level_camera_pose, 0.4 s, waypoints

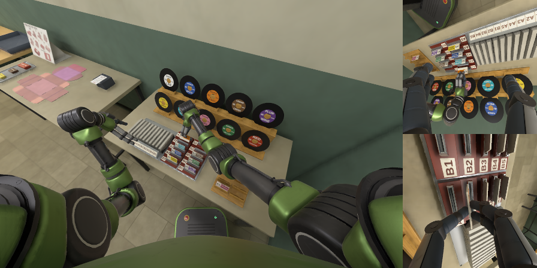R -108 763 503, -28 90 -34, -41 -43 -80, 0, tips 0 -9 145, 12 7 147, -12 7 146. L -369 563 389, 42 89 17, -58 12 81, 126, tips 0 75 145, 12 -74 147, -12 -74 147. Base. Camera 878, 0 83 56, 100 0 0
R473691376472590466459457420000t500500500i500500500m500500500 L408641347542589517442512581126t500500500i500500500m500500500 B500500500

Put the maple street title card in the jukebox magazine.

R472692376472590467459457420000t500504498i500494497m500495498
